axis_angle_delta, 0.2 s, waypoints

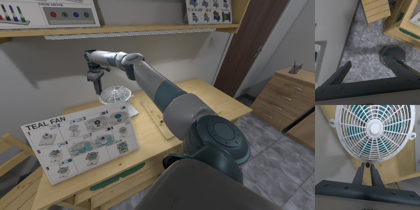R 848 -376 167, 18 10 -98, -50 87 0, 23. L 378 533 386, 0 0 -100, 0 -100 0, 128. Base. Head -56 40. Camera 103 -69 604, 43 -63 -64, -83 -56 0

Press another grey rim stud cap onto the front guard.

right position: 0.0 0.0 0.5; rotation: -0.32 0.92 0.22 0.1; gripper: 3.0
left position: 0.0 0.0 0.0; rotation: 0.57 0.82 -0.01 0.1
base: 0.0 0.0 0.0
